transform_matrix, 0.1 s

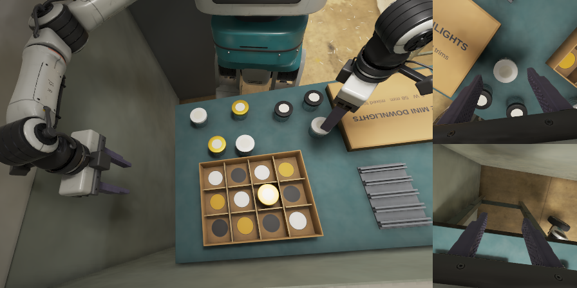R 578 -281 938, 0 0 -100, -95 -30 0, 63. L 306 242 930, -1 1 -100, 89 -46 -1, 80. Base. Camera 619 59 1425, -33 -21 -92, -21 97 -14
right matrix: 0.303 -0.953 0.002 0.578 -0.953 -0.304 -0.002 -0.281 0.002 -0.002 -1.000 0.938; gripper: 0.063
left matrix: 0.460 0.888 -0.007 0.306 0.888 -0.460 0.008 0.242 0.004 -0.010 -1.000 0.930; gripper: 0.080
base: 0.000 0.000 0.000

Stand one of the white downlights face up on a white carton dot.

right matrix: 0.304 -0.953 0.002 0.578 -0.953 -0.304 -0.001 -0.281 0.002 -0.002 -1.000 0.938
left matrix: 0.453 0.892 -0.005 0.299 0.892 -0.453 0.000 0.230 -0.003 -0.004 -1.000 0.893
